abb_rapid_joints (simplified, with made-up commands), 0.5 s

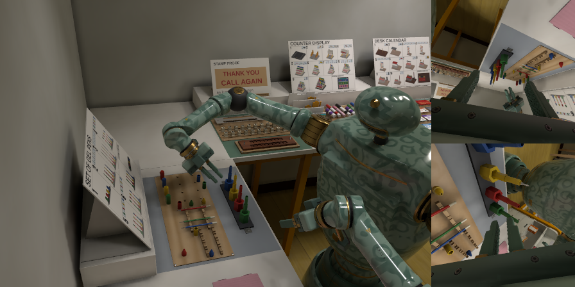R joints 124 58 -124 79 -78 126 76, 452 -334 143, -53 54 -66, -75 7 65, 15. L joints 91 38 -65 130 115 -76 21, 385 -7 197, -2 -71 -71, 100 -2 0, 80. Torso joints 220. Base. Camera 990 510 901, -45 -72 -53, -87 50 5
T_ROB_R: MoveAbsJ [124.1,58.2,-124.4,78.8,-78.2,126.2,76.1], v10, fine, tool0;
T_ROB_R: g_MoveTo 14.6;
T_ROB_L: MoveAbsJ [91.2,37.8,-65.5,130.3,114.9,-75.6,21.0], v10, fine, tool0;
T_ROB_L: g_MoveTo 80.0;
Set_torso [219.6];
Set_base [0.0,0.0,0.0];

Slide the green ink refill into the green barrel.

T_ROB_R: MoveAbsJ [118.7,40.0,-124.5,60.8,-85.8,122.6,128.7], v200, fine, tool0;
T_ROB_L: MoveAbsJ [91.2,37.9,-65.4,130.3,115.0,-75.6,21.0], v10, fine, tool0;
Set_base [0.1,-0.1,0.0];
